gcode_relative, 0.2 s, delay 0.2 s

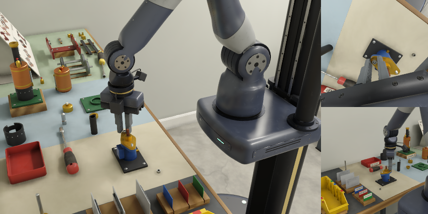R 430 -32 944, -1 0 -100, -73 69 1, 16. Base. Camera 667 758 1519, -35 -78 -52, -91 40 0

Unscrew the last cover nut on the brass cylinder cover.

G91 G1 X0.0 Y0.0 Z0.0 A0.0 B0.0 C0.0 S0.2
